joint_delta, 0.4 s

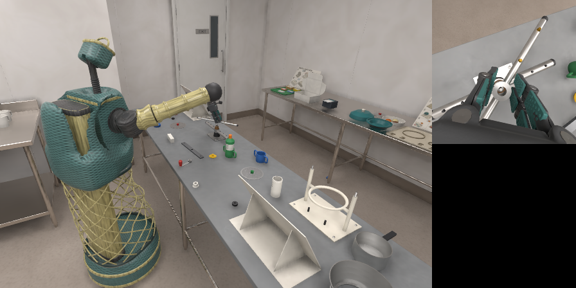R joints 114 41 55 91 87 80 116, 855 -344 159, 14 -36 -92, -93 -36 0, 35. Torso joints 640. Base. Camera -820 -1341 930, 76 46 -46, 52 -85 1

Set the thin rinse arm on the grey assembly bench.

R521503499572505517565492 B500500500
